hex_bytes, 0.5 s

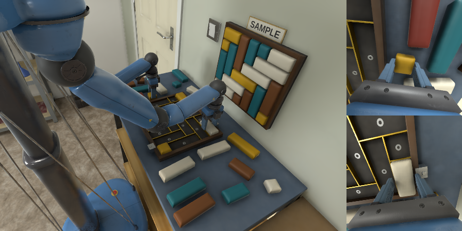R 213 695 722, 0 100 0, 89 0 46, 58. L -101 707 995, -1 100 0, -36 0 93, 48. Base. Camera 741, 3 66 75, 100 -4 0

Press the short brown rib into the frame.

6067F66AF80080175D3FA7B179858F7CA6AF7D0990800800800
